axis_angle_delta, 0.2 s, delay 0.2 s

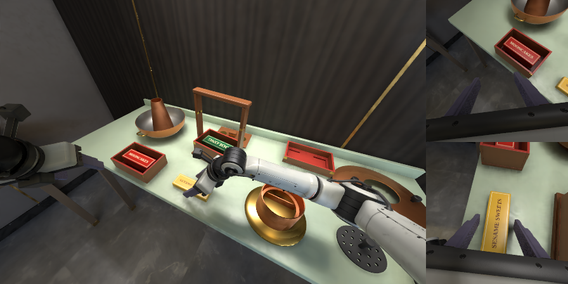R 481 38 31, 30 49 -82, 85 -53 -1, 80. L 452 344 196, 55 17 -82, 30 -96 0, 80. Base. Head -6 40. Camera 155 -8 524, 76 -8 -64, -10 -100 0

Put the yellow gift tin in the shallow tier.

right position: 0.2 0.3 -1.1; rotation: 0.33 -0.75 -0.58 0.1; gripper: 4.0
left position: 0.0 0.0 0.0
base: 0.0 0.0 0.0
